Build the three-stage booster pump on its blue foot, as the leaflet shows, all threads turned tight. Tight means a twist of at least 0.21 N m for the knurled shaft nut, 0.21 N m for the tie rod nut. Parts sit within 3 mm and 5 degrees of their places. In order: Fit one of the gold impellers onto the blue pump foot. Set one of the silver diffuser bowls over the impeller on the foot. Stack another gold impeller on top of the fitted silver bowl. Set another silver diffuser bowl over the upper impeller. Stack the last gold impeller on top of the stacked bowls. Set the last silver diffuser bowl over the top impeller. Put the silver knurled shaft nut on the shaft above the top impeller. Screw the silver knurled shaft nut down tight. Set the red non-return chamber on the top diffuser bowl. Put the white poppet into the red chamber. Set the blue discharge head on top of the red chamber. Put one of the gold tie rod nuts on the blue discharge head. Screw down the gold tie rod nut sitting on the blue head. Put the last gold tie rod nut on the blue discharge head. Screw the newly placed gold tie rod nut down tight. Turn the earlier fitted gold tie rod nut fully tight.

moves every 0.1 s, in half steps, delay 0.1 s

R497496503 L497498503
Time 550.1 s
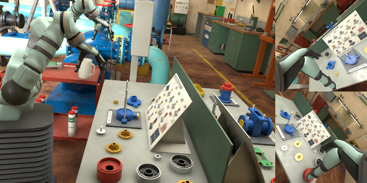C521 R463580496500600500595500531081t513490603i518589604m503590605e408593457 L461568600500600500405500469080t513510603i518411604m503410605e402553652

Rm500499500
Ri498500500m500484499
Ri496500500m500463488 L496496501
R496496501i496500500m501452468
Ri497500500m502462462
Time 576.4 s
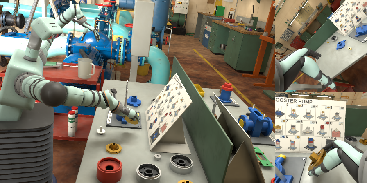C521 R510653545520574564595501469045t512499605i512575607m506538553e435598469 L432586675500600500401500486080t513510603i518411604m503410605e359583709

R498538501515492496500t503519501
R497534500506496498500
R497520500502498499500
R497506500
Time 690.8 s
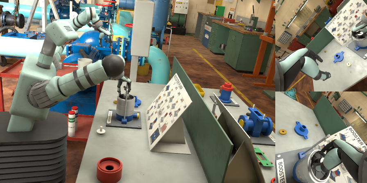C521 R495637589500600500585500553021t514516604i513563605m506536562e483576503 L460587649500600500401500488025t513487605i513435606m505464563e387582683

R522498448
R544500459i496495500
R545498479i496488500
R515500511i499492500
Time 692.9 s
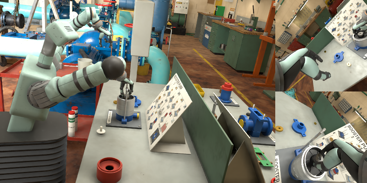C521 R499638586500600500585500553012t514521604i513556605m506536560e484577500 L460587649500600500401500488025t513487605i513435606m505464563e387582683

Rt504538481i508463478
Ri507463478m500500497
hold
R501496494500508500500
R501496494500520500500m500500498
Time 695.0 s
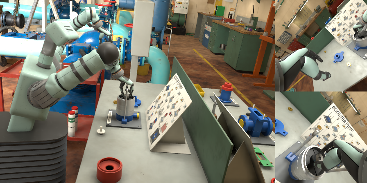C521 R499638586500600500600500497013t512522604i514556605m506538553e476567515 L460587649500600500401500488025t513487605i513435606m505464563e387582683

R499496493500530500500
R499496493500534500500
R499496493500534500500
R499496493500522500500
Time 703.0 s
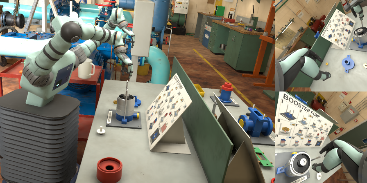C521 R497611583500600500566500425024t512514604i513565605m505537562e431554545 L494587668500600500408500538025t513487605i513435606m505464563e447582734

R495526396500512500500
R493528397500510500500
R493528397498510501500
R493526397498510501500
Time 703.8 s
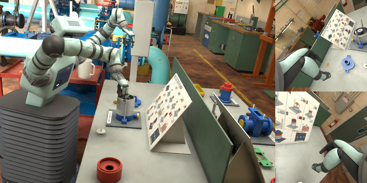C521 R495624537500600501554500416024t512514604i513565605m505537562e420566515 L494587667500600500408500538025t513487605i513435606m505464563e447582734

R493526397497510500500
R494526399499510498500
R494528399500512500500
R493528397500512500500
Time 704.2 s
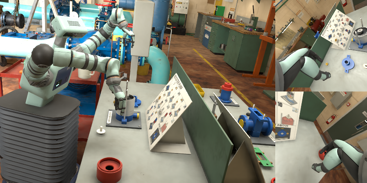C521 R494631514500600501547500412024t512514604i513565605m505537562e414574504 L494587667500600500408500538025t513487605i513435606m505464563e447582734

R494526399499510498500
R494526399499510498500
R493528397499510498500
R494528399497510500500
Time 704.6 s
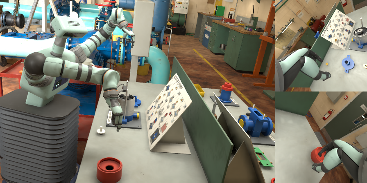C521 R493637491500600501539501408024t512514604i513565605m505537562e409581498 L494587667500600500408500538025t513487605i513435606m505464563e447582734

R494528401497510500500
R496534410499510498500
R496540423499508498500e520520499
R499542454
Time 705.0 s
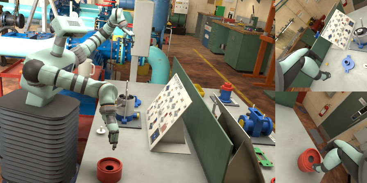C521 R491645468500600501532501405024t512514604i513565605m505537562e409587496 L494587667500600500408500538025t513487605i513435606m505464563e447582734

R500536484499502498500
R499520498
hold
hold
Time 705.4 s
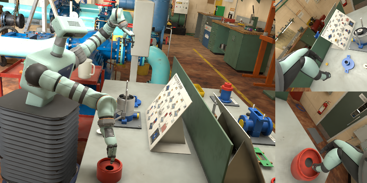C521 R491654462500600500530500405024t512514604i513565605m505537562e412590495 L494587667500600500408500538025t513487605i513435606m505464563e447582734

hold
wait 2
R498496504
R499496506
hold
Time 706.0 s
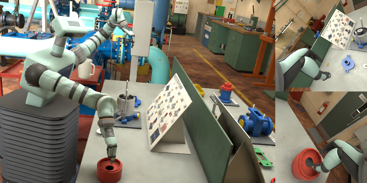C521 R491654462500600500530500405024t512514604i513565605m505537562e412590495 L494587667500600500408500538025t513487605i513435606m505464563e447582734

hold
R498496501
hold
Rt500499501i500502500m500500501
Rt500488501i500514498m500503510
Rt500473497i502530493m498523529
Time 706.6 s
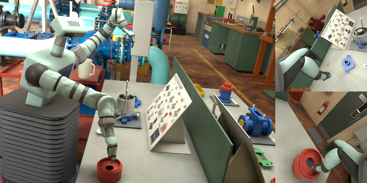C521 R492653462500600500530500405025t512514604i513565605m505537562e412590496 L494587667500600500408500538025t513487605i513435606m505464563e447582734

Rt499463489i504535489m498555532
Rt500465484i505532486m499568519
Ri504520489m500552503
Rt501489491
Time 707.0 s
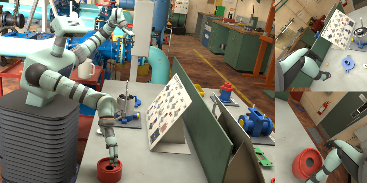C521 R492653462500600500530500405081t512475595i516604594m503592597e412590496 L494587667500600500408500538025t513487605i513435606m505464563e447582734

Rm500512495
hold
R497506503t500504504i500495504m500498503
R495526504m500496504
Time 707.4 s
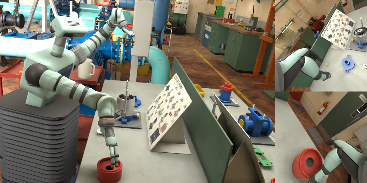C521 R492654462500600500530500405081t513469589i518610590m503610591e412590496 L494587667500600500408500538025t513487605i513435606m505464563e447582734

R495538504i500495504m500495504
R496540501t500503502i500496503m500497502
R496534501i500498502
R497524503t500502501m500499501
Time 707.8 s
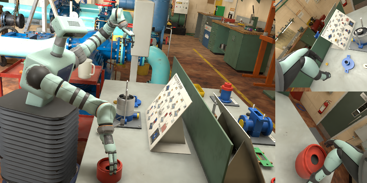C521 R491662463500600500530500405081t513473594i518604595m503604596e413592495 L494587667500600500408500538025t513487605i513435606m505464563e447582734

R497512503i500497501m500498501
R498502501t500511506i500490505m500494503
Rt500501501i500498501m500499500
Rt500508505i500495503m500497501
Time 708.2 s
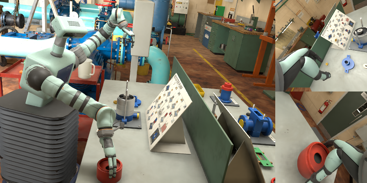C521 R491665463500600500530500405081t513478597i518598598m503601598e414593495 L494587667500600500408500538025t513487605i513435606m505464563e447582734

Rt500496498i500506497m500503499
Rt500500501i500498502m500497503
Rt500501501
Ri500496503m500496503
Rt500504502i500495503m500495503
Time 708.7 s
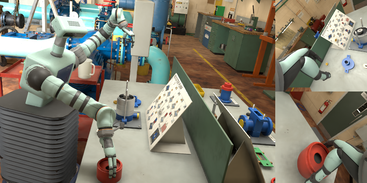C521 R491665463500600500530500405081t513479598i518600598m503601598e414593495 L494587667500600500408500538025t513487605i513435606m505464563e447582734

Rt500504502i500495503m500495503
Rt500503501i500499501
Rt500499500m500496503
Rt500497498i500500499m500496502
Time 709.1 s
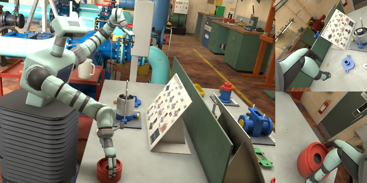C521 R491665463500600500530500405081t512482600i518595601m503595602e414593495 L494587667500600500408500538025t513487605i513435606m505464563e447582734

Rm500495502
Rm500495501
Rt500500499m501500500
Rt500510503i500494502m500497500
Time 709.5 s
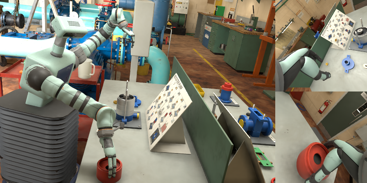C521 R491665463500600500530500405081t513480598i518595600m503590605e414593495 L494587667500600500408500538025t513487605i513435606m505464563e447582734

Rt500520506i500488504m500494501
Rt501526507i500483505m500490501
Rm500489501
Ri499484504m500487501
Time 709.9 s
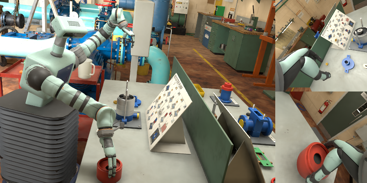C521 R491665463500600500530500405081t513486600i518592601m503591604e414593495 L494587667500600500408500538025t513487605i513435606m505464563e447582734

Rt500521504
Rt499521504
hold
R498486501
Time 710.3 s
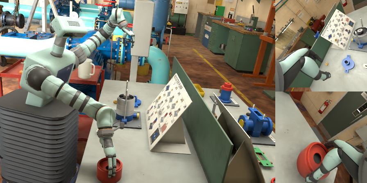C521 R491665463500600500530500405081t514487601i518592602m503590604e414593495 L494587667500600500408500538025t513487605i513435606m505464563e447582734

R498462501
R498430501t498520504m501487502
R497404503e492470506
R498392510500498500500e492466509
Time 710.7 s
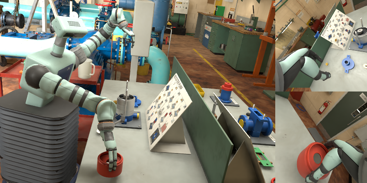C521 R491655463500600500530500405081t514486601i518592602m503590605e412591495 L494587667500600500408500538025t513487605i513435606m505464563e447582734

R500390518500494500500e492468509
R502396534498490501500
R502402553498484501500t498520503
R501418571500478500500
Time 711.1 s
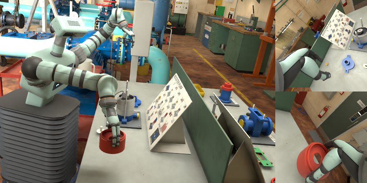C521 R492632468500600500536500407081t513486601i518592602m503590605e408584497 L494587667500600500408500538025t513487605i513435606m505464563e447582734

R504434587500474500500
R505448597501472502500
R505460604501470502500t497518503i499482504m501485501
R505468607500468500500
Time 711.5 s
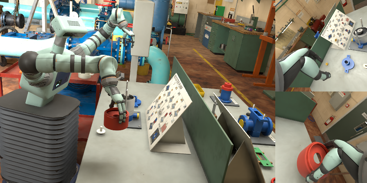C521 R493620485500600500551500414081t513487602i518593601m503591605e405579498 L494587667500600500408500538025t513487605i513435606m505464563e447582734

R505470607500466500500e510478515
R505470607501466502500e514474520
R503470608501468502500
R503470608503468500500
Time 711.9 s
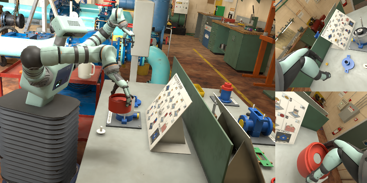C521 R494612511500600499573500432081t512487602i518592602m504591605e406575501 L494587667500600500408500538025t513487605i513435606m505464563e447582734

R505470607503468500500t498517503
R505472607503468500500
R505470607500466500500
R505470607500466500500
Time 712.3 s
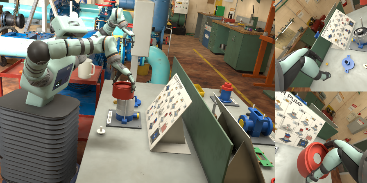C521 R496606534500600500588500452081t512486602i518592602m504591605e411570506 L494587667500600500408500538025t513487605i513435606m505464563e447582734

R505470607503468500500e533476540
R503470608503468500500e533476543
R505472607502468499500e538482544
R505480607502468499500e540486542
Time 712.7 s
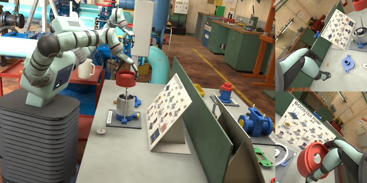C521 R498600558499600499597500475081t512486602i518593601m504591605e417564514 L494587667500600500408500538025t513487605i513435606m505464563e447583734

R504498606503466500500t498516502m501484501e543494543
R502528594502470499500
R504562574502476499500
R501582548503484500500
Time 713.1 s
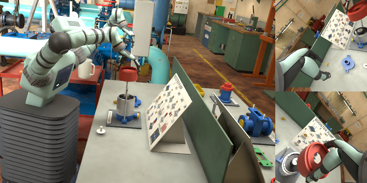C521 R499603580500600499600500498081t513487602i518593601m504592605e426562523 L494587668500600500408500538025t513487605i513435606m505464563e447582734

R498594523503492500500
R496586508t498514502i498480504 L496496498
R496562501
R496534498
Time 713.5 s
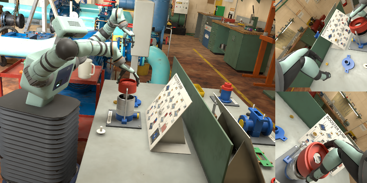C521 R499623585500600500600500504081t513487602i518593601m504592605e433568523 L494587667500600500408500538025t513487605i513435606m505464563e447583734

R496512498500500500500
R497500500
hold
hold
hold
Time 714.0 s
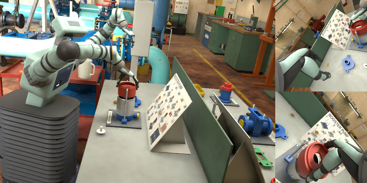C521 R499626585500600500600500504081t513487602i518593601m504591605e434570523 L494587668500600500408500538025t513487605i513435606m505464563e447582734

hold
R496496495
Ri499480505m501483502
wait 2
R499498498498500501500
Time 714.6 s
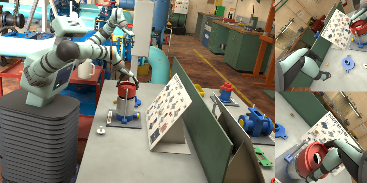C521 R499626585500600500600500504081t513487602i518593602m504591605e434570523 L494587667500600500408500538025t513487605i513435606m505464563e447582734

R499504498498500504500
R499506498
R496508498498500501500
R496508498
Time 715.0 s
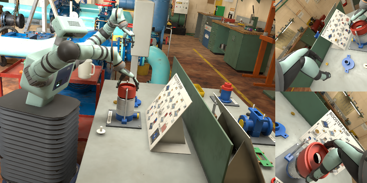C521 R499628585498600499600502504081t513487602i518593602m504591605e434571523 L494587668500600500408500538025t513487605i513435606m505464563e447583734

R497508500
R497508500i498479504m501482501
R497508500
R497506500
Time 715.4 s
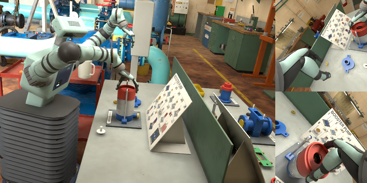C521 R499630585497600498600503504081t513486602i518593602m504591605e435571523 L494587667500600500408500538025t513487605i513435606m505464563e447582734

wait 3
Rt498509502i499486504m501488502
Rt500502500i500497501m500497500
Rt500499500i500501500m500501500
Rt500499499i500501499m500502499
Rt500499499i500502499m500502499
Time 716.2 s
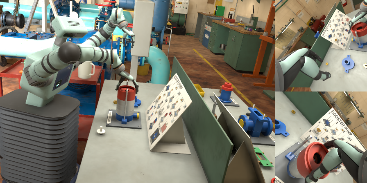C521 R499631585498600498600502504081t513485601i518593601m503592605e435572523 L494587668500600500408500538025t513487605i513435606m505464563e447583734

Rt500499499i500502498m500503498
Rt499494496i500508494m500508494
Rt498493495i500509494
Rt497496497i500506497
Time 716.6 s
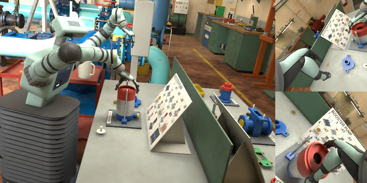C521 R499631585497600498600503504081t513480599i518599598m503597601e436572523 L494587667500600500408500538025t513487605i513435606m505464563e447582734

Rt500499498i500501500
Rt501500500i500497502
hold
hold
R497474497 L493504475498500501500t500495500i500504500
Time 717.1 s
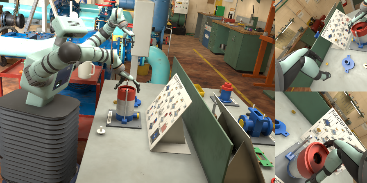C521 R499631585497600498600503504081t513477596i518601597m503601598e436572523 L494587667500600500408500538025t513487605i513435606m505464563e447582734

R495446494 L489512449i500506500
R489422483500504500500 L485518425496502501500t500498499i500503500
R482408468500508500500 L482524406494502502500t501492498i501507499m500500499
R475410451502510499500 L482528399494502502500t500498500i500502500m500499500
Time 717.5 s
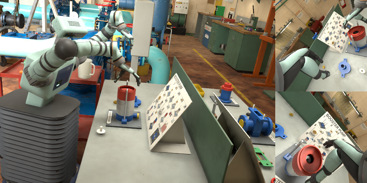C521 R498618582497600498600503501081t513477596i518600597m503601598e432568523 L492591655499600497408500539019t513483605i513439606m505464563e452581730

R468420436502514499500 L479528396493502501500t500499500i500501500
R459436422500516500500e440486464 L479528396491502502500
R455450413500518500500 L480528397493502504500
R452462410500520500500 L480528397494502502500
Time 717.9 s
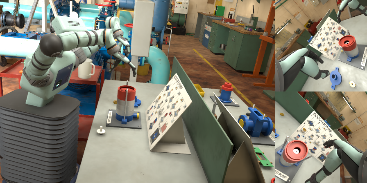C521 R491603567498600500600502491081t513477596i518600597m503601598e419564516 L488598632497600493408500540016t513481605i513440605m505463562e462577718

R452468407499522498500e448526452 L480528397493504501500m500501500
R452468407497522500500e454534453 L483528397491504502500
R452468407498522501500e453534458 L484528399493502504500
R452468407500522500500e451534462 L482528399493502504500
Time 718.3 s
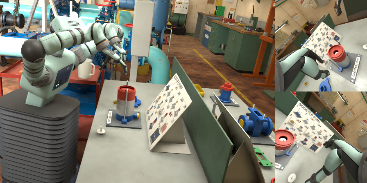C521 R480595547499600500597501475081t513477596i518600597m503601598e405569505 L484605609494599489409500542016t513481604i513440605m505464562e471575700

R451470408499522498500e456534469 L480528400491502502500
R453470412497520500500 L483528400491502502500
R457472419498520501500 L483530400493502501500
R468476439498516501500 L483528400493502501500
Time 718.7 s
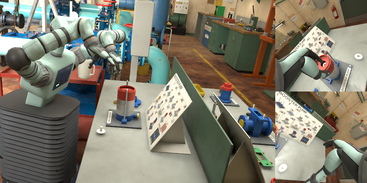C521 R471590529500600501592500462081t513477596i518600597m503601598e394576497 L481611588492599485410499543016t513481604i513440605m505464562e476575679

R479482458498510501500 L484528402493502504500
R488490482498506501500 L485530403493502504500
L485534403491502502500
L485544409491500502500
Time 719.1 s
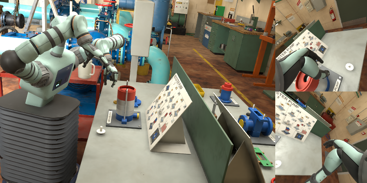C521 R466587519500600501589501454081t513477596i518600597m503601598e389579495 L477618566489598481411499545016t513481604i513440605m505464562e476579658

L486558416493500501500
L487574430493502501500
L491584448
L496592467
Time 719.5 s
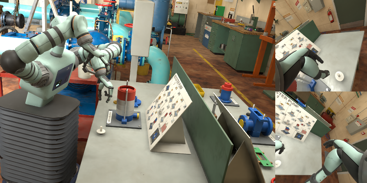C521 R466587518500600501589501454081t513477596i518600597m503601598e389579495 L473634545487597477411499546016t513481604i513440605m505464562e474589641

L499590483497500500500
L499572496
L498548501
R497496503 L500522503
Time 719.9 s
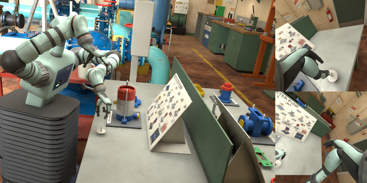C521 R466587519500600500589501454081t513477596i518600597m503601598e389579495 L473652541487596476411500546016t513481604i513440605m505464562e474601635

L500504503
hold
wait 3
R499496506
L500496503
